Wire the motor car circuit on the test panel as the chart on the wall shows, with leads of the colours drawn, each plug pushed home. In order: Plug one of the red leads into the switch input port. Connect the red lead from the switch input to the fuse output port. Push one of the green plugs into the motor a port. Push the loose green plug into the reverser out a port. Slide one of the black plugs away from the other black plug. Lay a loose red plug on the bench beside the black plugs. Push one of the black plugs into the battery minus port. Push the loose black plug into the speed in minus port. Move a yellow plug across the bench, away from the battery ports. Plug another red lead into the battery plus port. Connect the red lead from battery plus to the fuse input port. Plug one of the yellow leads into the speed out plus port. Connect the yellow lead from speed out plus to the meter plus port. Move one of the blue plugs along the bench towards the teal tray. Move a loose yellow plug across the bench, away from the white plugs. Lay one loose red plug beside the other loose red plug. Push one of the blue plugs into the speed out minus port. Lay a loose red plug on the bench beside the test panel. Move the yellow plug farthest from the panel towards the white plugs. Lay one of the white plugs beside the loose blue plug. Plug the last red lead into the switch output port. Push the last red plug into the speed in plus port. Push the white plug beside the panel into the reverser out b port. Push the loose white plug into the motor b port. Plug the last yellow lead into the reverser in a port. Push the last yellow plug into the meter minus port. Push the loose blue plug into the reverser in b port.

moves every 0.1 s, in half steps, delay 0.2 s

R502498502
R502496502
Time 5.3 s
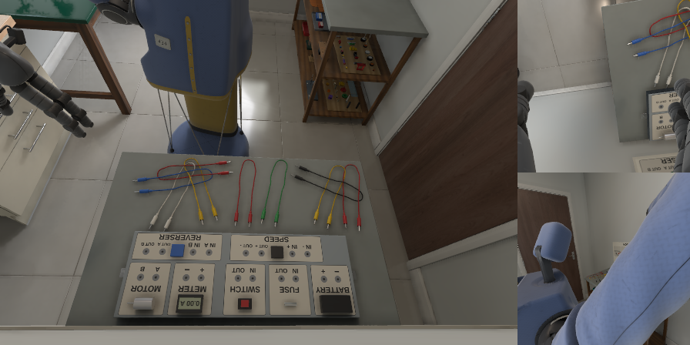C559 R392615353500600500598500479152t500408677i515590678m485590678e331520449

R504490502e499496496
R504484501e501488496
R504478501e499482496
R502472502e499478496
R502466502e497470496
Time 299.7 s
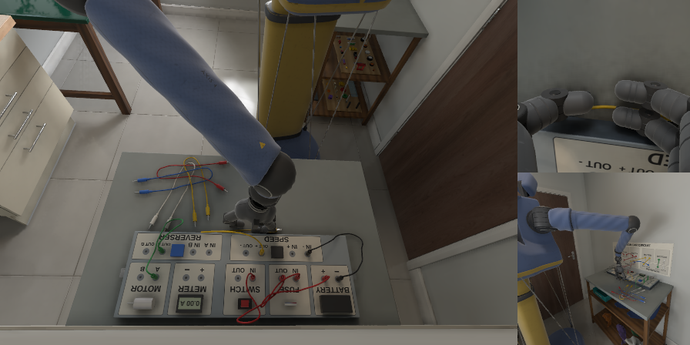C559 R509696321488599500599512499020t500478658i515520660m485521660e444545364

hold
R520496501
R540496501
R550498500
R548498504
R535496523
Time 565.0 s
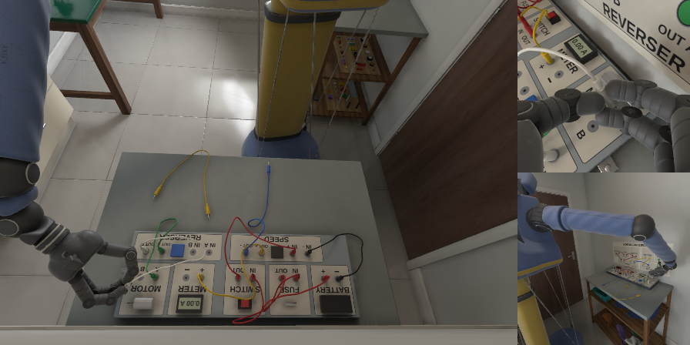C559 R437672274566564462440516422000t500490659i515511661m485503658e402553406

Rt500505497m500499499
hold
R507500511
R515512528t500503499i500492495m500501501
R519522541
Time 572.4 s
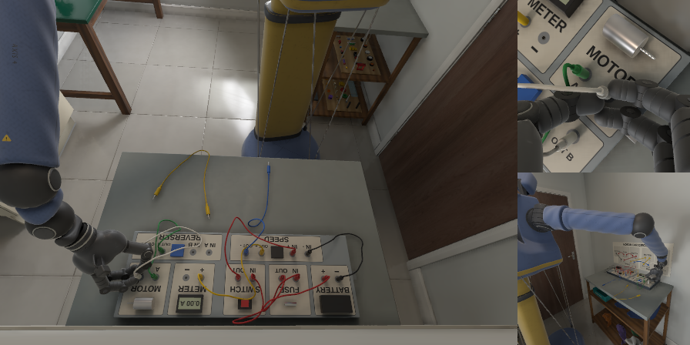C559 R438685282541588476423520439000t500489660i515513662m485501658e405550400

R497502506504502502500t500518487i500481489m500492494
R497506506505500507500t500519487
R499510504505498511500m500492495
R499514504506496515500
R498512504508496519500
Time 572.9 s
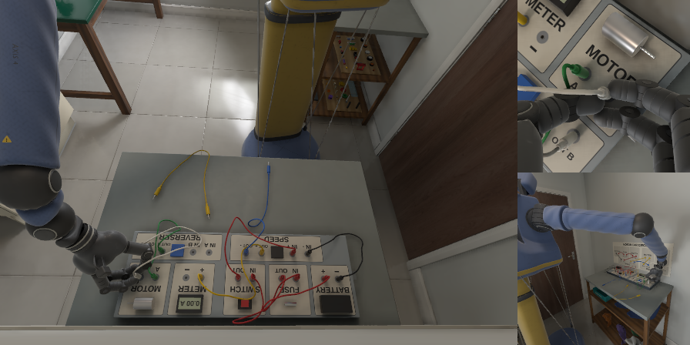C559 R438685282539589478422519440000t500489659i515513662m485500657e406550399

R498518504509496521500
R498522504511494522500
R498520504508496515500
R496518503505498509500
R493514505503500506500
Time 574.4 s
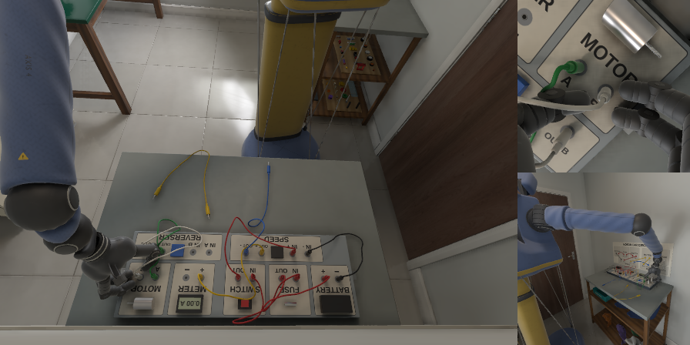C559 R437687283521597488423509437033t500471661i515527661m485526660e413548390

R495446507m500499500e494480503
R488440513t500497499m500495500
R486436514t500500499
R484434512t500505500
R485436510t500506500
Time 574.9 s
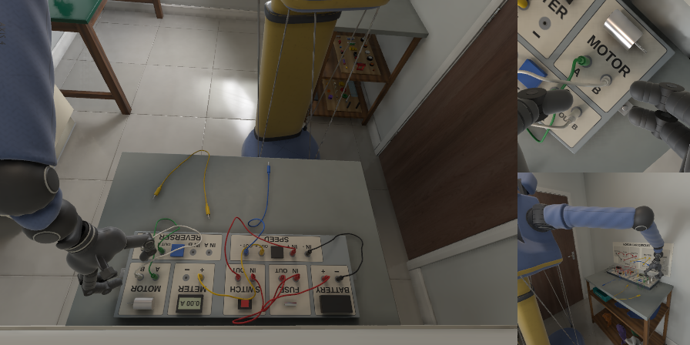C559 R435676284521597487423509437057t500457660i515535661m485538662e409542394

R487440508m500499500
R491450509
R497468506
hold
hold
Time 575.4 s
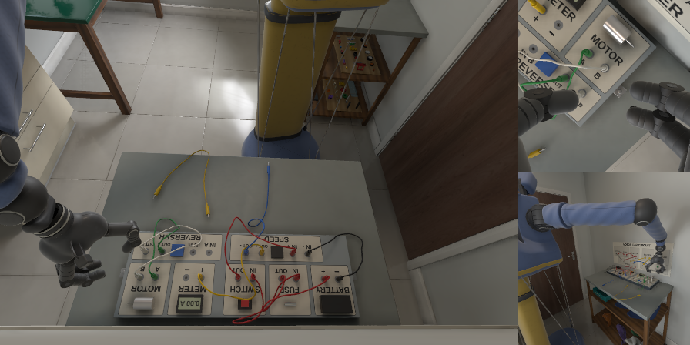C559 R431659286521597487423509437050t500463660i515535661m485536662e403535400

hold
R521496525t500504499i500496499m500496499e498496504
R540494548500496500500t500512499i500488499m500488499e485494520
R549494557494480503500m500489499
R551496559487462508500i500493499m500494499
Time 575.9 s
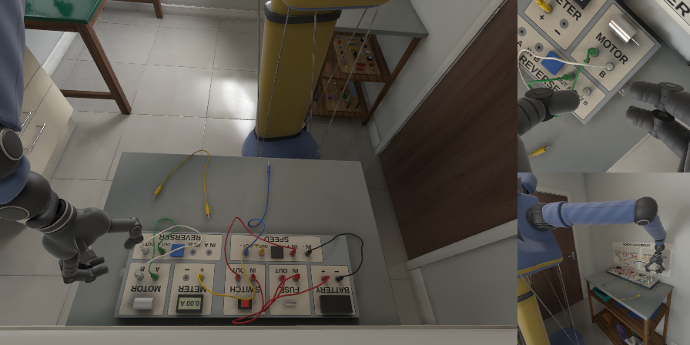C559 R432659288521597488423509437048t500464659i515535661m485535661e402534402

R549494555484454512500t500503500i500494500m500494500
R549498555484450512500i500496500m500495500
R548498551486448512500t500502500
R542496550486448514500t500499500m500499500
R542496548486448514500t500501499i500497499m500498499
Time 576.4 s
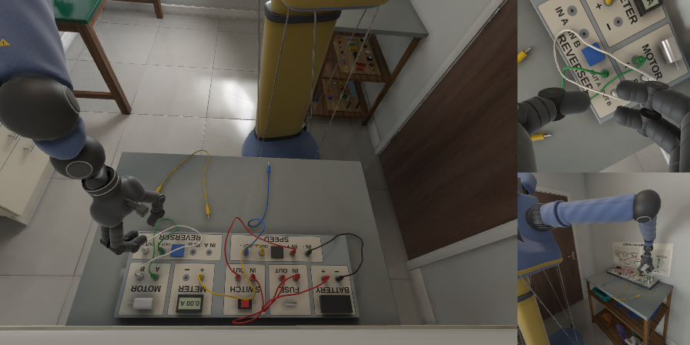C559 R446658303518597483448494415024t500475659i515522660m485522661e395533413

R540496548486448514500t500502500i500499500m500500499
R542496546486448516500t500502499i500498499m500498499
R541498544486448516500t500502500i500501500m500501500e492494513
R539500543488448519500
R539500545490450519500
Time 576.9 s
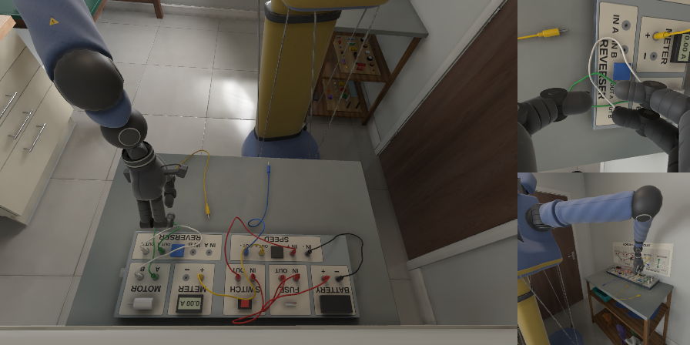C559 R458658317512596476504475403020t500477658i515519660m485520660e391532420

R541502546490450519500
R541506546489448521500
R541512546489448521500
R539520545491450521500
R533534541491450523500
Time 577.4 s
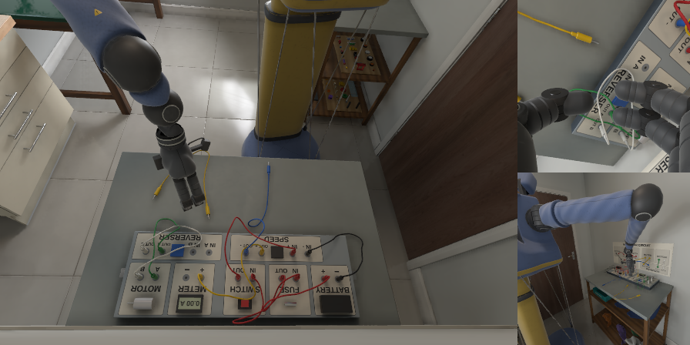C559 R468660328507595470554471421020t500478658i515520660m485521660e390532423

R530546534491450523500e510512481
R523558527493452521500e513514475
R514564518493458521500
R510570513494472513500
R506570513497488506500
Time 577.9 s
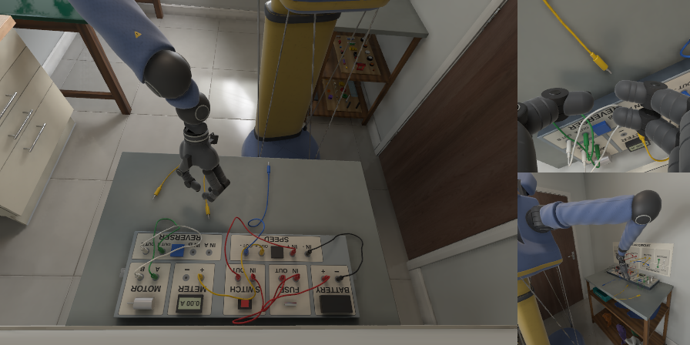C559 R476673337502594465589482457020t500478658i515520660m485521660e392535418

R505562509
R503548506
R501526504
hold
hold
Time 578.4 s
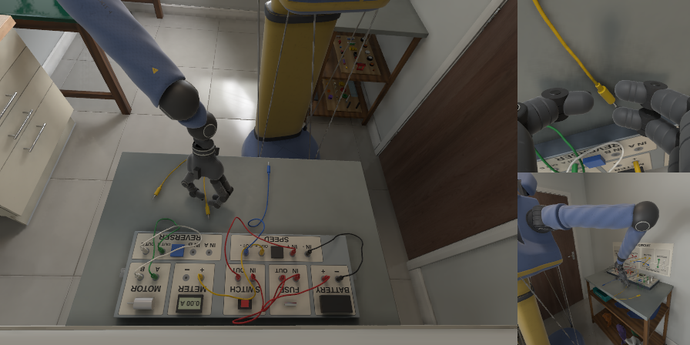C559 R477690339501593463593486466020t500478658i515520660m485521660e397542411

hold
hold
R500500498500498500500
R501502494
R501502492
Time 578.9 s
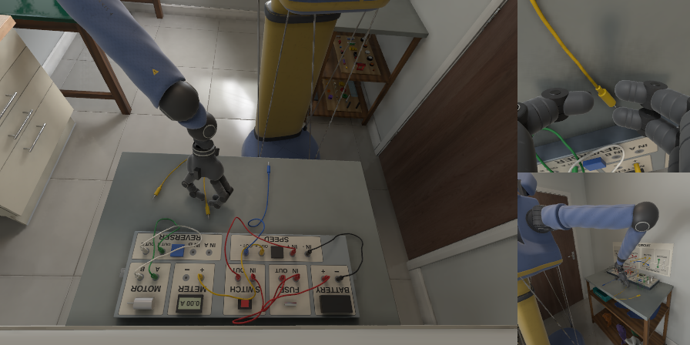C559 R477690339501593463593485466020t500478658i515520660m485521660e397542411

R499502492
R499502494
R501502494500498500500
R501502494
R499502492
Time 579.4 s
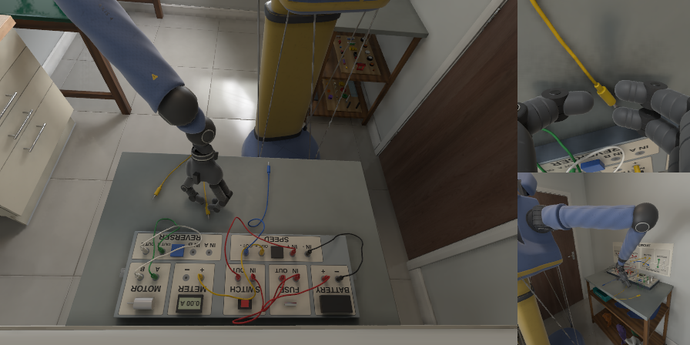C559 R477692336502593463593485467020t500478658i515520660m485521660e398543410

R499502492
R501502494
R501504494498498500500
R501506496
R501506496
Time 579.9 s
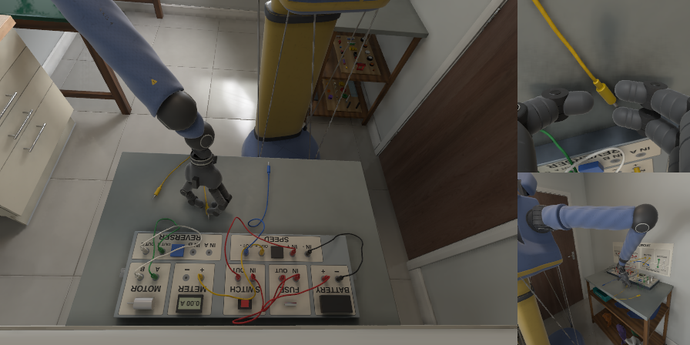C559 R476694334502593463593485467020t500478658i515520660m485521660e398544409

R501506496
R500506498
R500506498
R502496502
Rt500499501
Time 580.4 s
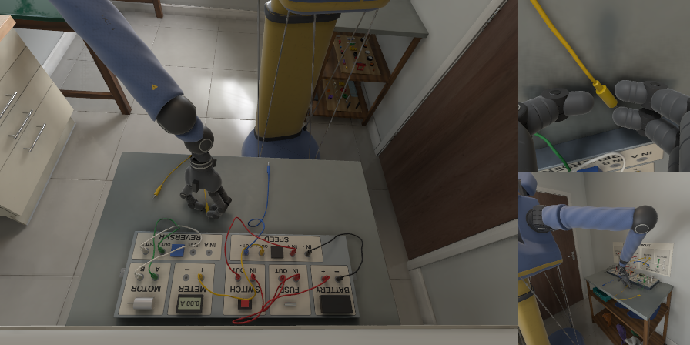C559 R476696332502593463594485468020t500478658i515520659m485521660e399545408

hold
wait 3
Rt500505500i500496500m500495500
R501498504
Ri500495500
Rt500503500i500496500m500495500
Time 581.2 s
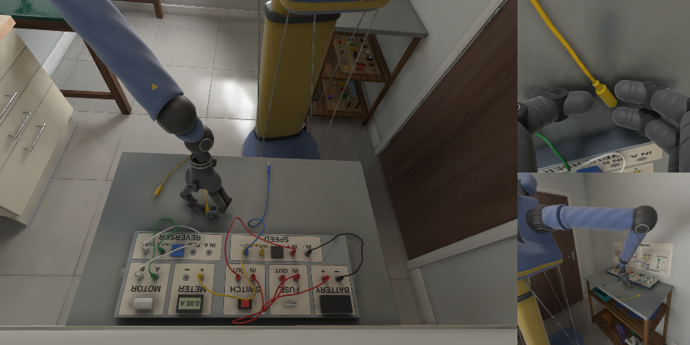C559 R476696332502593463594485468018t500479658i515520660m485520660e399545408

Rt500503500i500496500m500495500
Rt500503500i500496501m500495500
Rt500504500i500496501m500495500
Rt500504500i500496501m500495500
Rt500504500i500499501m500496500
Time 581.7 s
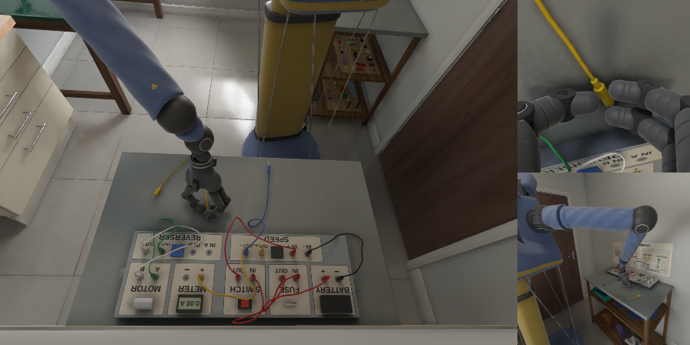C559 R476696333502593463594485468005t500485658i515514659m485512660e399545408

Rt500501498i500498499m500499499
Rt500505496i500495497m500498498
Rt500508494i500492496m500496497
hold
Rt500508495i500490496m500496499
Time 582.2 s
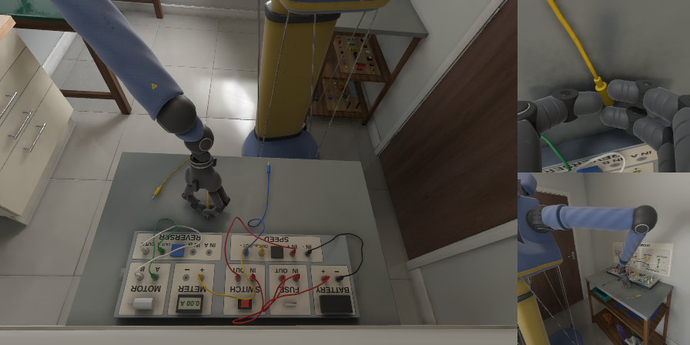C559 R476696333502593463594485468000t500488658i515513659m485507659e399545408

R500496502t500508495m500498500
R500490502i500490496
R501480504t500507496m500501501
R503470506t500505497i500492496m500502502
R501464506
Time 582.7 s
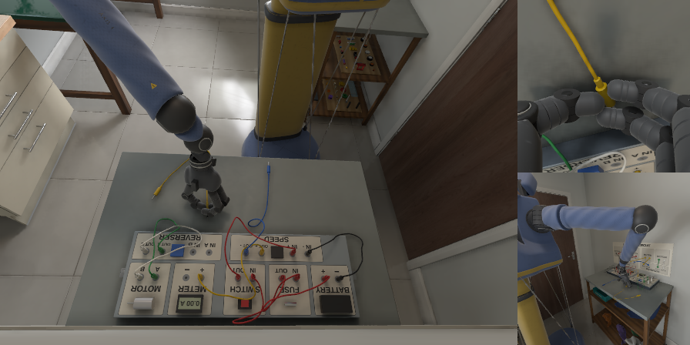C559 R476695333502593463594485468000t500489658i515512660m485504657e399544409

R499458506
R499460506m500502501
R501476504
hold
hold
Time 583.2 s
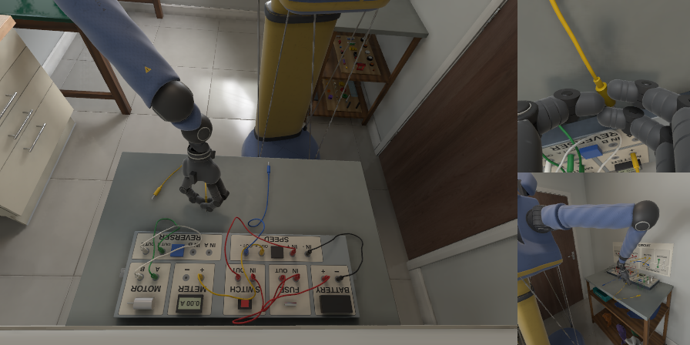C559 R475687334502593462594485468000t500489658i515512660m485504658e396541413

hold
R502472498501506496500
R503444494502514488500
R501434492503526478500i500491495m500502502
R503434490506536469500t500506496i500490494e479480540
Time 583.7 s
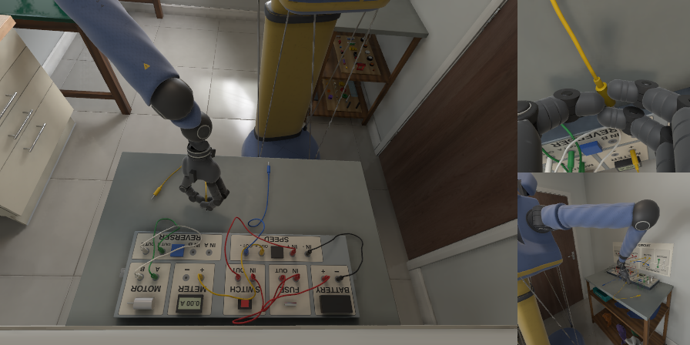C559 R476683333503593463593484466000t500489658i515512660m485504658e395541414

R504436484509542463500t500507495m500501501e479478538
R505438478509546461500t500508495i500489493m500500501
R506448472511544461500
R506456467513544459500m500501501
R507466461517544460500
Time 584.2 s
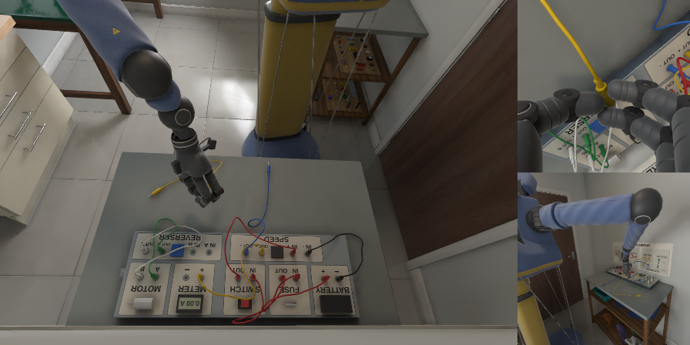C559 R476666329518592465568463437000t500489658i515512660m485504658e389535424

R510474455519544462500
R510484451519542462500
R511490449521542462500
R509492449523540463500
R509496449527540463500e519508462
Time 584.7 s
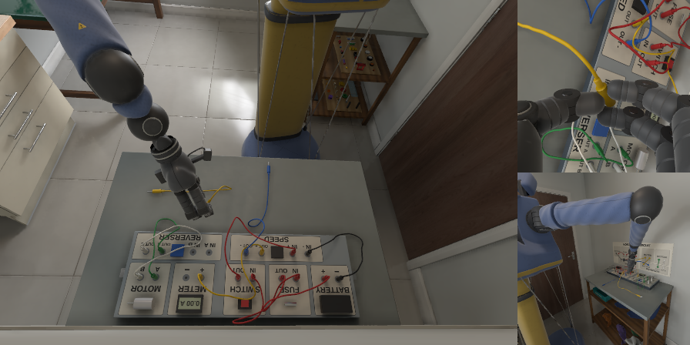C559 R479658318537587469519460411000t500489658i515512660m485504658e389535425

R511500445529540463500e522510458
R511504443529538465500e524520455
R511510443530536468500e528528457
R511516443530534470500i500488492m500502502e535526448
R512534455525528475500
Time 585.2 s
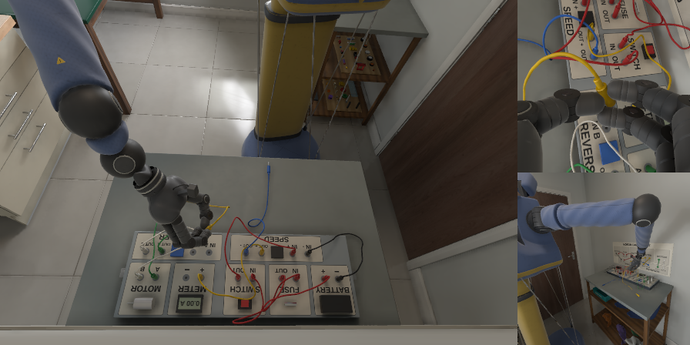C559 R482659302555579474473487405000t500489658i515512660m485504658e394538415

R508546469518520482500
R504554484509512491500
R501548494
R502528500
Rt500506496i500489492m500503503
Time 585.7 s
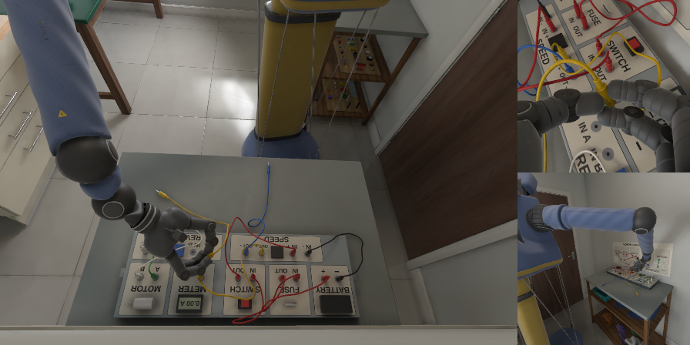C559 R484669290565573477453515413000t500489658i515512660m485504658e402546404

R502496502498500500500t500505497i500490493m500504503
hold
hold
R501506520501504494500
R501516538504510486500
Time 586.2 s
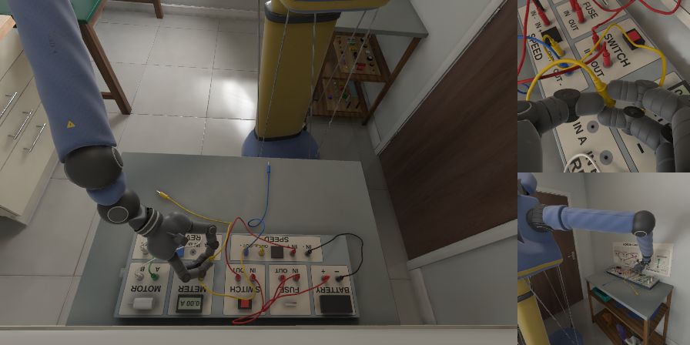C559 R484673290565572477452515413000t500489658i515512660m485505658e403548403

R498524546504510482500i500489492
R501524540502508484500i500489493e492520517
R503526527t500506496i500489492
R502524514501502496500t500505497i500490493
R501514506
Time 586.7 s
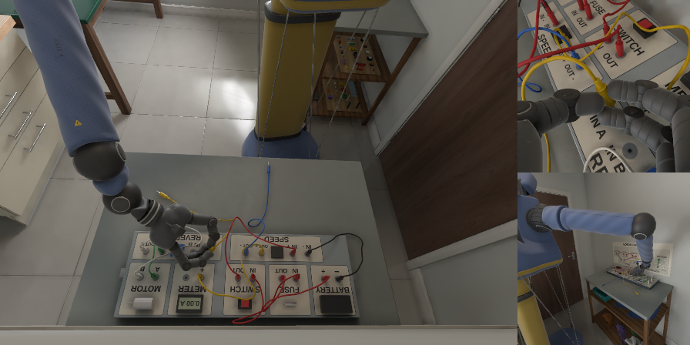C559 R485678298571565474449523417000t500489658i515512660m485505658e400552409

hold
hold
hold
hold
hold
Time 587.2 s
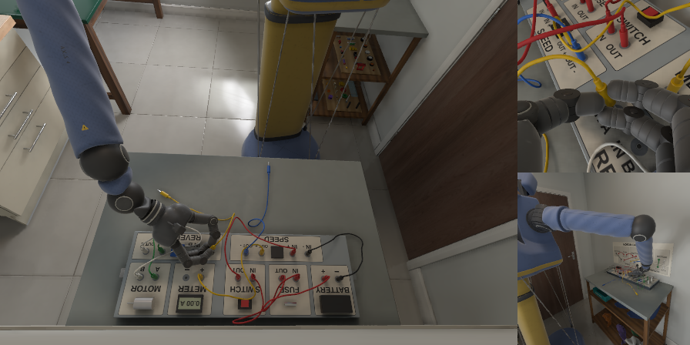C559 R484682300572564474449524418000t500489658i515512660m485505658e400554409

R502500502
R502504502
R504506502
R504504502t500506497i500492497m500498499
R503502504
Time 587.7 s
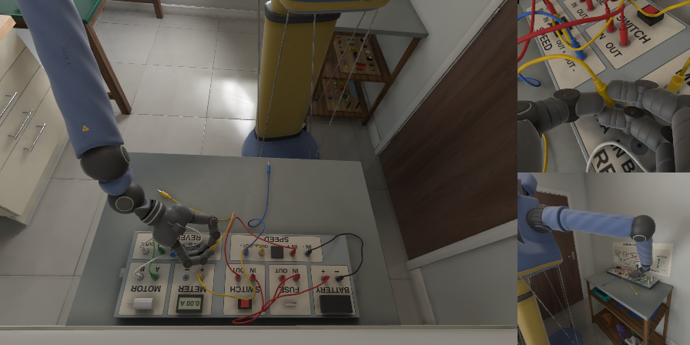C559 R484683300572564474449524418000t500489658i515512660m485505658e400554409

R503502504
R504502502
R502504502t500505497i500493497
R502504502t500506496i500492496m500498499
R501496504t500508496i500491496m500498499
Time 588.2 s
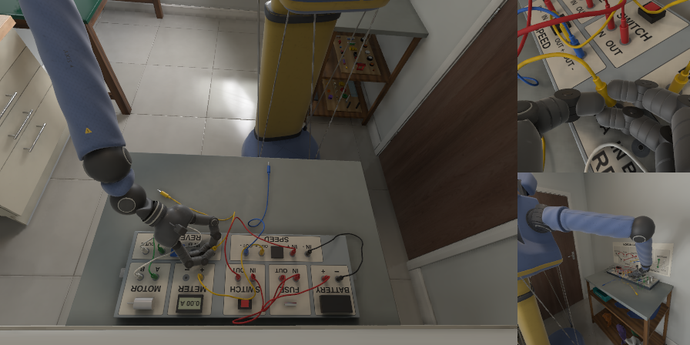C559 R485684300572564474449524418000t500489658i515512661m485504658e401555408

Rt500508495
hold
Ri500490495m500497499
hold
hold
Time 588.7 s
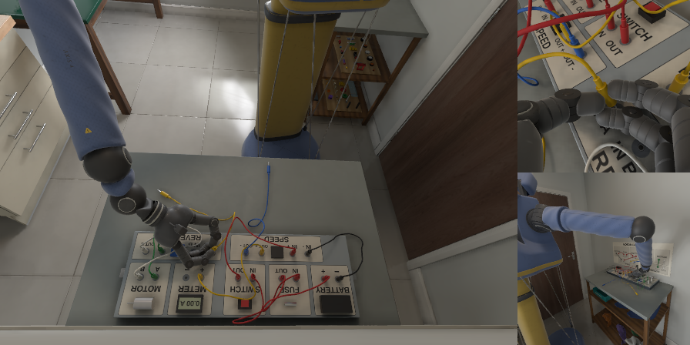C559 R485684300572564474449524418000t500490658i515512661m485503658e401555408

R500498502t500505497i500493497m500501500
R500502502t500504497
R499504504501500504500
R498502504507502511500t500506497i500492497m500499500
R496500503510506515500t500507496i500491496m500498499
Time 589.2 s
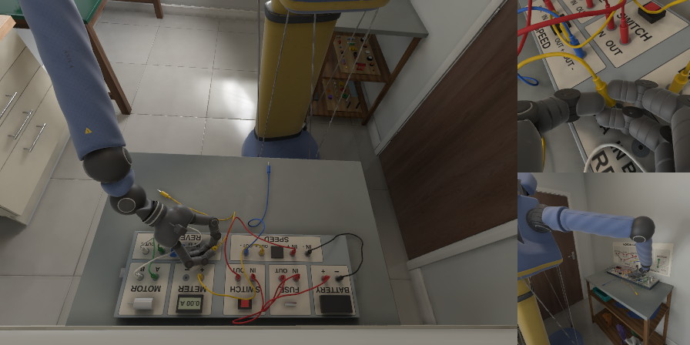C559 R485684300572564474449524417000t500490659i515512661m485503658e401555408

R494500501512506518500t500508496m500497499
R492500501512506518500t500509495i500490495m500497498
R492500501512506520500t500510494i500489494m500497498
R492500503512504520500
R492498501512504520500
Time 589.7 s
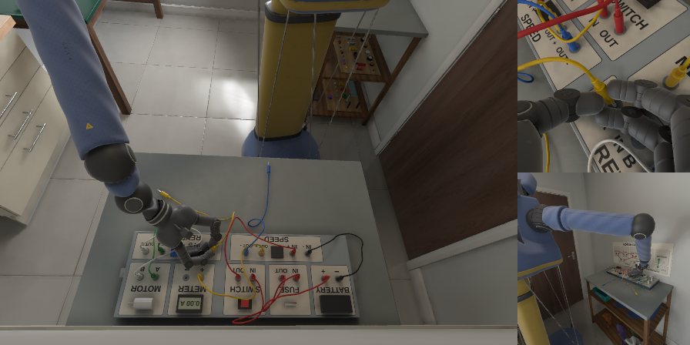C559 R484685300561576477442523422000t500489659i515512661m485502658e402552406

R492498503512506520500
R490500503512506520500
R492502503510504515500
R494502503507502509500
hold
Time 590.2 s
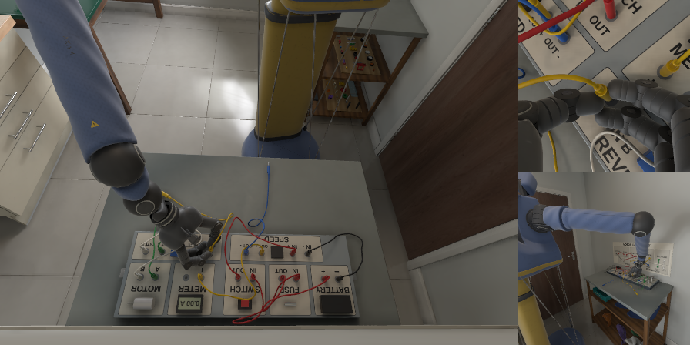C559 R482685299546587482435520427000t500489659i515513662m485502657e405549401

hold
hold
R495500505
hold
hold
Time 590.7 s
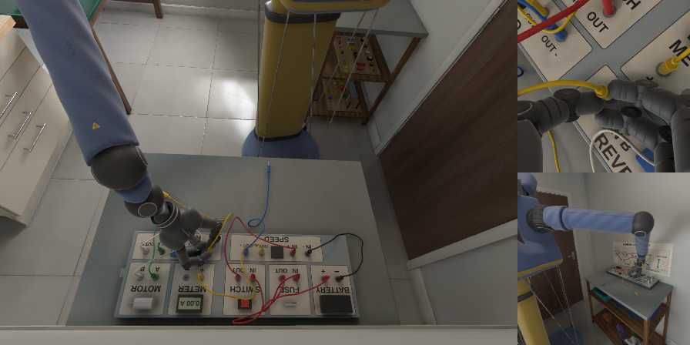C559 R482685299545588484434520427000t500489659i515513662m485502657e406549399

hold
R494502503t500514490i500484491m500494496
R490504503501502504500t500517488i500482489m500492494
R492508503501500508500i500481489m500492495
R494512503503498510500t500518488
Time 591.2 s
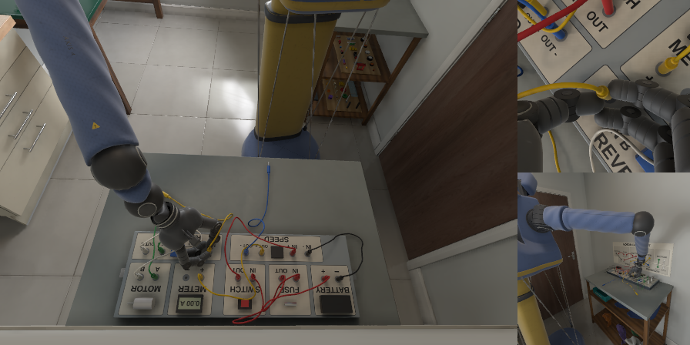C559 R482685299544588484434520427000t500489659i515513662m485501657e406549399

R494514501504498517500
R496514501505496521500
R496516503507494523500
R496518503507494523500
R496518501504496517500
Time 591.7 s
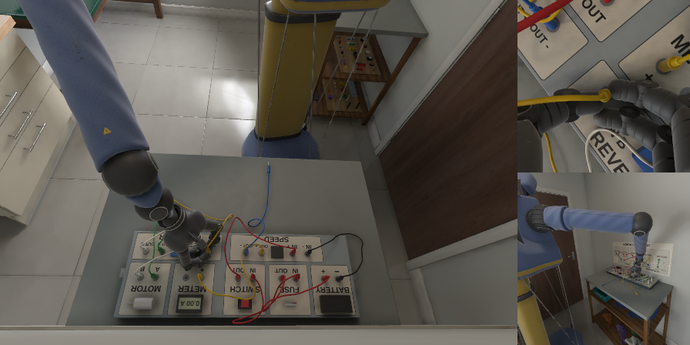C559 R481687299533593488434514426000t500489659i515513661m485500657e409548395

R494516503503498510500
R492516503503500506500
hold
hold
R492510503t500515491i500485492m500497497
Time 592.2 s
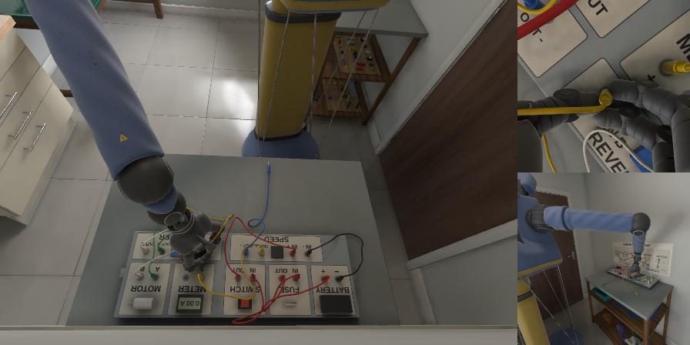C559 R481689299524597491436509424000t500489658i515513661m485500657e414548389

R494506503t500499498i500499497m500512502
R494498503t500482502i500516500m500529505e502496498
R494490503t500477504i500517501m500534506e500492498
R498474504t500477503i500521501m500533506e496490503
R499464504t500488501i500512501m500526504e493488507
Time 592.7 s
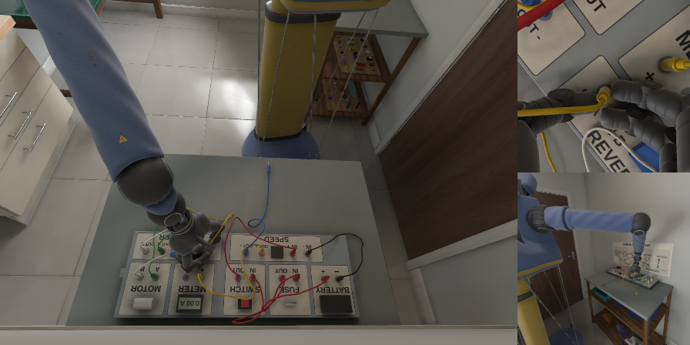C559 R480688299524597491435509424015t500479659i515520660m485512657e414547389

R498454504i500506500m500513501e491484509
R495448505t500500499m500501500e491482507
R489440507m500495500e486478514
R483436508m500494500e482476518
R483434508e481478520
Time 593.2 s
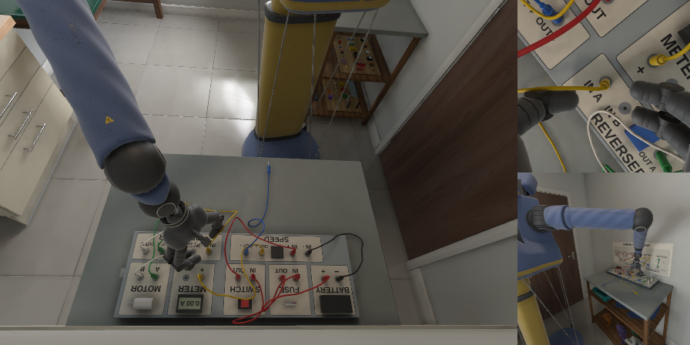C559 R479678300523597491435509424053t500463660i515535661m485540662e411543392

R485436508e486480516
R487438506
R491450507
R495470505
hold
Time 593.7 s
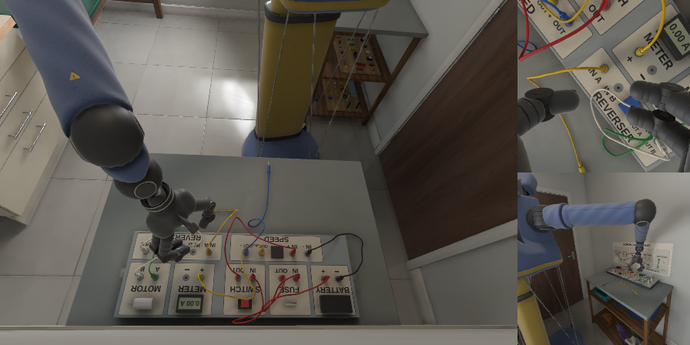C559 R474661302523597491435509424050t500464660i515535661m485536662e405536398

R502496502
R502496502
hold
hold
hold
R504496502
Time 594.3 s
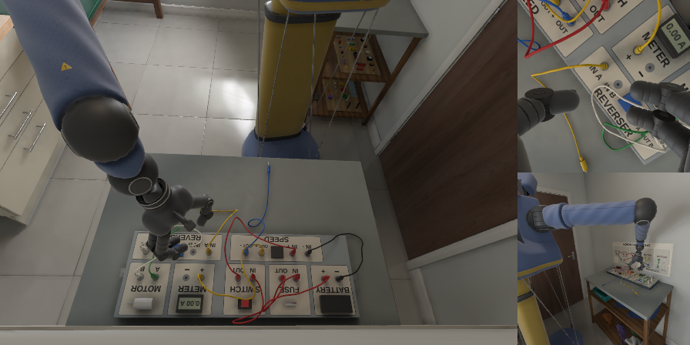C559 R473659302523597491435509424050t500464660i515535661m485536662e404535399

hold
R502496502
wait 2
R489496523498496500500t500507499i500492499m500492499
R477494541498488502500t500511499i500488499m500488499
R475494541495470505500
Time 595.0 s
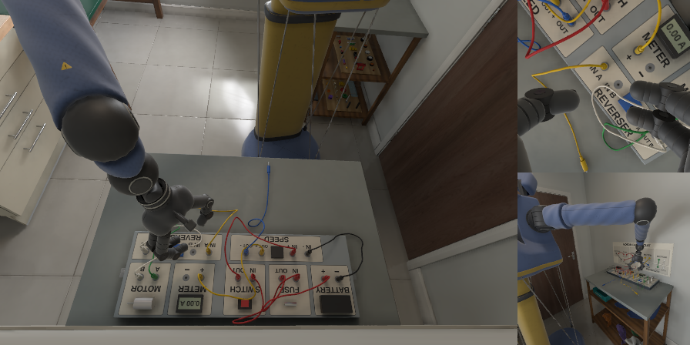C559 R473659302523597491435509424050t500464660i515535661m485536662e404535399

R486494528491452509500t500506499m500494499
R489496523491444511500i500495499m500495499e500488498
R489498521493440511500i500496500
R491496519493438509500t500502500
R491496521493440509500t500498500i500499500m500499500
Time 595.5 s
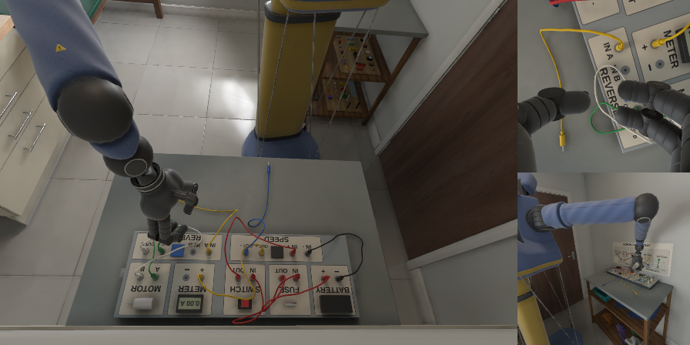C559 R468658311520598492463500407026t500475659i515523660m485523660e400533405

R489496521493440509500t500502499i500498499m500497499
R489496521493440509500t500502500i500500499m500499500e501492494
R491496519495440509500t500503499i500498499m500498499e505490495
R494494517495440509500t500501501i500501501m500501501e505494495
R494496517497438508500i500501501e505494493
